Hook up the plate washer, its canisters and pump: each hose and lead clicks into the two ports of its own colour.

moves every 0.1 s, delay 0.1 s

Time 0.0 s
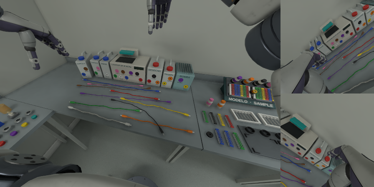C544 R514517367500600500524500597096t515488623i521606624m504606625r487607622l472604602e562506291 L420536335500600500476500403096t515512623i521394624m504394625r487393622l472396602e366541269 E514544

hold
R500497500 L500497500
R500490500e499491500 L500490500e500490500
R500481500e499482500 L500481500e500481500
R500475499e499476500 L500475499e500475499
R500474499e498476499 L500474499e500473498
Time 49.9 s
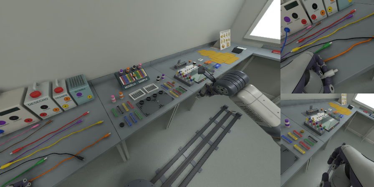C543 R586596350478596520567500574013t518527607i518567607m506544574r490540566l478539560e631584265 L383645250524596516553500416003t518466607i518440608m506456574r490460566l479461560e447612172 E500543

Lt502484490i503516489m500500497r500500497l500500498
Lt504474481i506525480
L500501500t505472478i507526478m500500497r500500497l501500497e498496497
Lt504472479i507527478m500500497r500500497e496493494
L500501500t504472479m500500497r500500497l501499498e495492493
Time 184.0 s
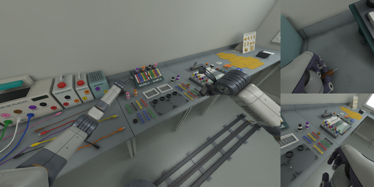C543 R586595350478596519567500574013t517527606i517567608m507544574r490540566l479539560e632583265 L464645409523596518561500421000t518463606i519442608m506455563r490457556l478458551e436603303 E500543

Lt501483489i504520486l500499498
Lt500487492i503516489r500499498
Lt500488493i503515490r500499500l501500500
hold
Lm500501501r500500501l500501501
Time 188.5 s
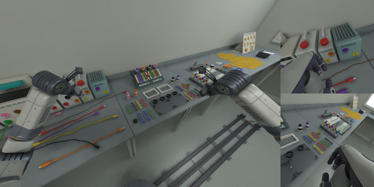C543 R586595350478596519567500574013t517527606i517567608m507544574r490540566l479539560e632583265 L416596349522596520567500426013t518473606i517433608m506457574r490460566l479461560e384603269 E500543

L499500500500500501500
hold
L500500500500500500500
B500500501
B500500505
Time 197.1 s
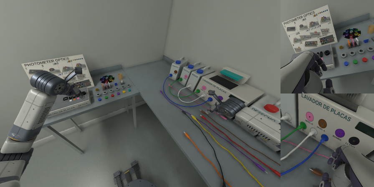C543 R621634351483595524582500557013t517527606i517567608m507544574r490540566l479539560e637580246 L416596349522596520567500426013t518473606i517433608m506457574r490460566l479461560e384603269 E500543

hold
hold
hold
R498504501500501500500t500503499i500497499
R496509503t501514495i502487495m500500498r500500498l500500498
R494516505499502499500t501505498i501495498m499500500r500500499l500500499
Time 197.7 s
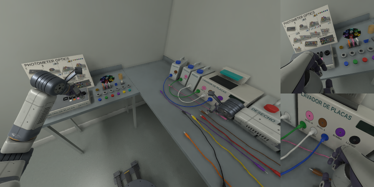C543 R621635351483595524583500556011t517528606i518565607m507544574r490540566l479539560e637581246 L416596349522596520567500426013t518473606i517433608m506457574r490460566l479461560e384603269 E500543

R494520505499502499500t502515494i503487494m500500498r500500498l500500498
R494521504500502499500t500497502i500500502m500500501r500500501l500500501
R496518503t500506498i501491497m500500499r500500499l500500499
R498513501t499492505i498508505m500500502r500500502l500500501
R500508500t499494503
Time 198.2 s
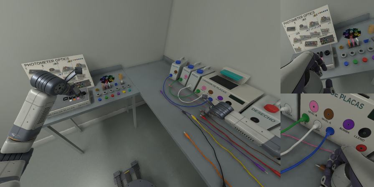C543 R618644353485596524584500554000t518539602i520553604m506543572r490540565l479539558e634589249 L416596349522596520567500426013t518473606i517433608m506457574r490460566l479461560e384603269 E500543

R500506500t499491505i498510505
Rt499494503i498508504
Rt500498501i499503502
Ri500500499
Rt500501499i500499499
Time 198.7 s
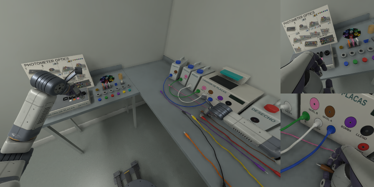C543 R618645353485596524584500554008t518531607i518564609m506544574r490540566l479539559e633590249 L416596349522596520567500426013t518473606i517433608m506457574r490460566l479461560e384603269 E500543

Rt500501499
Ri500499500
hold
hold
hold
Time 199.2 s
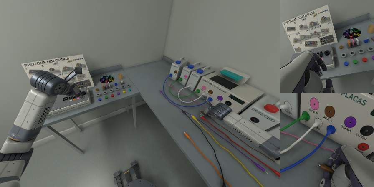C543 R618645353485596524584500554006t518532606i518563608m506544574r490540566l479539559e633590249 L416596349522596520567500426013t518473606i517433608m506457574r490460566l479461560e384603269 E500543

Rt500503500i501496500
Rt500504500i501495500
Ri501495500
Rt500499500i500497500
Rt501508496i501491495m500500499r500500499
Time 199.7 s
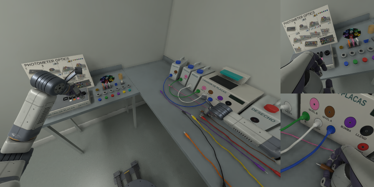C543 R618645353485596524584500554002t518534607i519559608m506544574r490540566l479539559e633590249 L416596349522596520567500426013t518473606i517433608m506457574r490460566l479461560e384603269 E500543

Rt503520487i504481486m500500497r500500497l501500498
Rt505529478i507474477
Rm500500497r500500497l501500497
R500501500t504529478i507473477m500500497r500500497
R500502500m500500497r500500497l501500497
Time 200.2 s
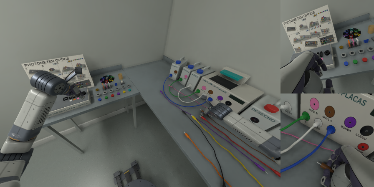C543 R618645353485596524584500554000t519537605i519557607m506544571r490540563l479539557e633590249 L416596349522596520567500426013t518473606i517433608m506457574r490460566l479461560e384603269 E500543

Rm500500497r500500497
hold
Rm500500497r500500497l500500498
R500496500
R500489500499501501500i507472476m500500497l500501498
R500478501499502502500
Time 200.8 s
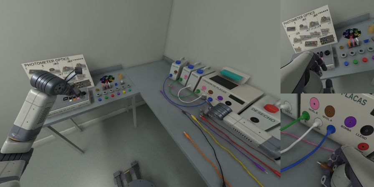C543 R618645353485596524584500554000t519537605i518558607m507544566r491540558l479539553e633590249 L416596349522596520567500426013t518473606i517433608m506457574r490460566l479461560e384603269 E500543

R500469501499504502500m500501498r499501499l500501499
R501459501498505503500
R503453502497506504500
R504454503497506504500m500501499r500501499l500501499
R503461503498506504500
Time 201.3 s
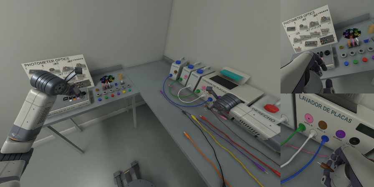C543 R619629353482596523588505548000t519537605i518558608m506545563r490540557l479540552e635586252 L416596349522596520567500426013t518473606i517433608m506457574r490460566l479461560e384603269 E500543

R503471503498505503500e501492509
R502480502499503502500r500502499l500501500e500494508
R502490501499502501500
hold
hold
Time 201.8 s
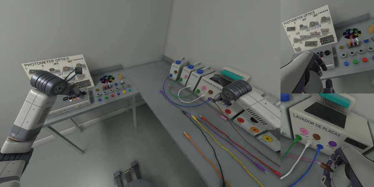C543 R620616354479595522591510541000t519537605i518558608m506545563r490542556l478542551e635583256 L416596349522596520567500426013t518473606i517433608m506457574r490460566l479461560e384603269 E500543

hold
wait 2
B504502506
B513507519
B526514537
B538518552
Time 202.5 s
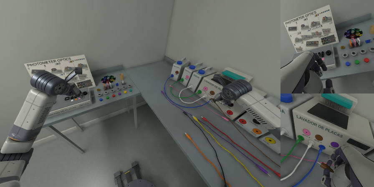C543 R620616355479595522591510541000t519537605i518558608m506545563r490543556l478542551e633583257 L415595349521596520567501426013t518473606i517433608m506457574r490460566l479461560e383603270 E500543

R496500505 B547521563
B552521568
B553518568
B549514564
B540510553
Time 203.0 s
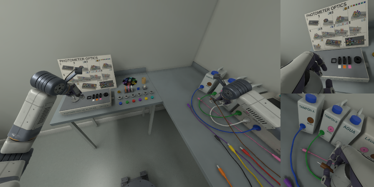C543 R620615354479595521591510541000t519537605i518558608m506545563r490543556l478542551e635583256 L416596349522596520567500426013t518473606i517433608m506457574r490460566l479461560e384603268 E500543

B530506539
B516502521
hold
hold
hold
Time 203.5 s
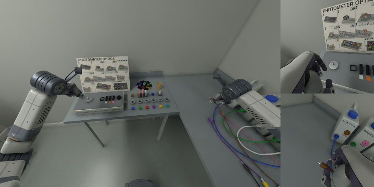C543 R620616354480596521591510541000t519537605i518558608m506545563r490543556l478542551e635583255 L416596349522596519567500426013t518473606i517433608m506457574r490460566l479461560e384603268 E500543

hold
hold
Rt502527478i507472475
hold
hold
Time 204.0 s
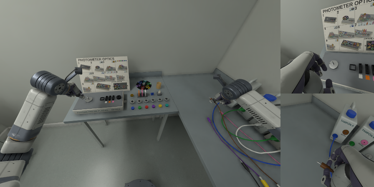C543 R620615354479595521591510541000t519537605i518558608m506545563r490543556l478542551e635583256 L416596349522596520567500426013t518473606i517433608m506457574r490460566l479461560e384603268 E500543

hold
hold
R501500501499502501500
R503500500499504502500
R506501501499507504500
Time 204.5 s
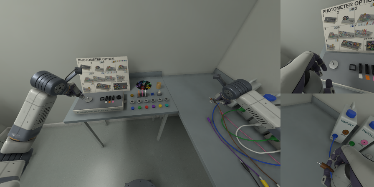C543 R620615355479595521591511540000t518538605i518558608m506545563r490543556l478542551e634583256 L416596349522596520567500426013t518473606i517433608m506457574r490460566l479461560e384603269 E500543

R509501501498510506500
R511501502497513508500
R513501502497515509500
R513502502497516510500
R514502502498517510500
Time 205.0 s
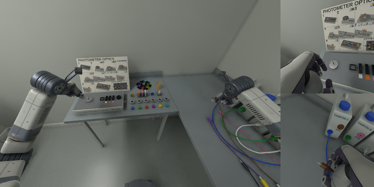C543 R624616355472594522595523522000t518538605i518558608m506545563r490543556l478542551e633585260 L416596349522596520567500426013t518473606i517433608m506457574r490460566l479461560e384603269 E500543

R514502502499517510500
R514502502499517510500
R514501501500517510500
R514502501500517510500
R514503501501517509500
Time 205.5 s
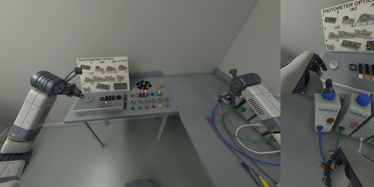C543 R631616357464588530591540494000t518538605i518558608m506545563r490543556l478542551e630587263 L416596349522596520567500426013t518473606i517433608m506457574r490460566l479461560e384603269 E500543

R514502501502516509500
R513502501503516510500
R513502501503517510500
R513503501503517510500
R513503501504516509500
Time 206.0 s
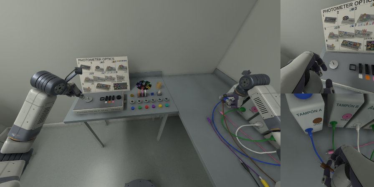C543 R638617358460580544578555471000t518538605i518558608m506545563r490543556l478542551e629589264 L416596349522596520567500426013t518473606i517433608m506457574r490460566l479461560e384603269 E500543

R513503501505516509500
R512502501505517509500e501502495
R512503501506517509500
R512502501506517508500
R512504501507516508500
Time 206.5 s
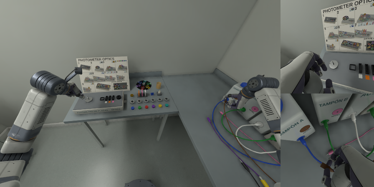C543 R644618359463569562557570456000t518538605i518558608m506545563r490543556l478542551e629591263 L416596349522596520567500426013t518473606i517433608m506457574r490460566l479461560e384603269 E500543

R512504501507516507500
R511505502508516506500t503526479i507471474
R510504502508517506500
R509505502507515506500
R507505502506512505500
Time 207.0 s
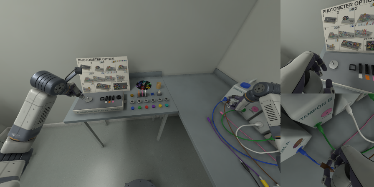C543 R650620360475556579534581453000t518538605i519558608m506545563r490543556l478542551e628595259 L416596349522596520567500426013t518473606i517433608m506457574r490460566l479461560e384603269 E500543

R505504502505509503500
R503503501503506501500
R501501501502503501500
hold
R500500500
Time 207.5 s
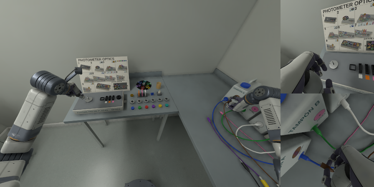C543 R653621361484549586523586455000t518538605i519558608m506545563r490543556l478542551e626598258 L416596349522596520567500426013t518473606i517433608m506457574r490460566l479461560e384603269 E500543

hold
hold
R505500502
R510499504500499500500
R518499508500497500500
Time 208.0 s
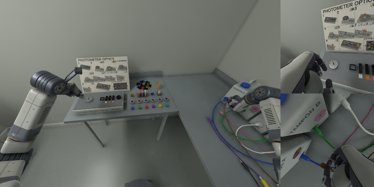C543 R654621362484549586522586455000t518538605i519558608m506545563r490543556l478542551e626598258 L416596349522596520567500426013t518473606i517433608m506457574r490460566l479461560e384603269 E500543

R523499511500496500500
R525499512500497500500
R522498510
R517499508
R512499506499500500500
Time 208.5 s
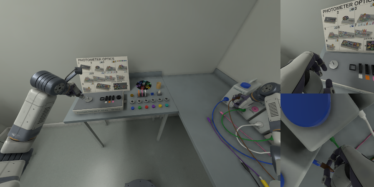C543 R665621367480549585524587456000t518538605i519558608m506545563r490543556l478542551e626593266 L416596349522596520567500426013t518473606i517433608m506457574r490460566l479461560e384603269 E500543

R508500504499500501500
R505500503
R503500501500501500500
R502500501
hold
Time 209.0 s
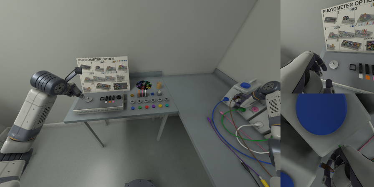C543 R668621368480549585523586455000t518538605i519558608m506545563r490543556l478542551e626590271 L416596349522596520567500426013t518473606i517433608m506457574r490460566l479461560e384603269 E500543

hold
hold
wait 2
R502499501496500499500
R505498503490501496500
R507498505484502494500
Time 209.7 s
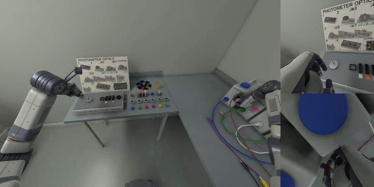C543 R668621368480552583524585452000t517538605i519558608m506545563r490543556l478542551e625589272 L416596349522596520567500426013t518473606i517433608m506457574r490460566l479461560e384603269 E500543

R507498506482502494500t503526480i507471473
R506498506481503494500
R504498505481503493500
R503498503488503496500t505524482
R504498502501501502500
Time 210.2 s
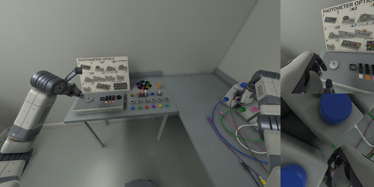C543 R670621369490576564529564428000t516540605i518560608m506545563r490543556l478542551e620576288 L416596349522596520567500426013t518473606i517433608m506457574r490460566l479461560e384603269 E500543

R505499501512500507500
R506499501517500508500
R506499501518500508500
R506499501519500508500
hold
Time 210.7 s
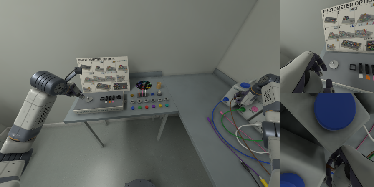C543 R670621370483560578520580443000t515540605i518561607m506545563r490543556l478542551e623581283 L416596349522596520567500426013t518473606i517433608m506457574r490460566l479461560e384603269 E500543

R505498502498500499500
R505498503487500494500
R505498504483500491500
R504498504490500494500
R504498502503500501500
